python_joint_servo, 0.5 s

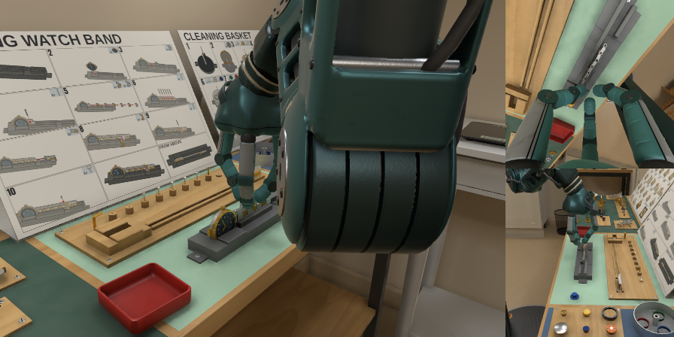R joints 73 -1 118 31 -90 135, 227 -290 67, 0 0 -100, -94 35 0, 13, tips 0 -15 152, 13 7 152, -13 7 152. Torso joints 779. Base. Camera 88 206 295, 25 -90 -35, -96 -28 3
arm.servo_j([1.277, -0.022, 2.058, 0.538, -1.564, 2.349])
arm.gripper.move(0.013)
arm.move_thumb(0.000, -0.015, 0.152)
arm.move_index(0.013, 0.007, 0.152)
arm.move_middle(-0.013, 0.007, 0.152)
torso.move(0.779)
base.move(0.000, 0.000, 0.000)

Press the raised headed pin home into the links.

arm.servo_j([1.276, -0.038, 1.989, 0.537, -1.495, 2.309])
arm.gripper.move(0.015)
arm.move_thumb(0.000, -0.019, 0.154)
arm.move_middle(-0.012, 0.008, 0.152)
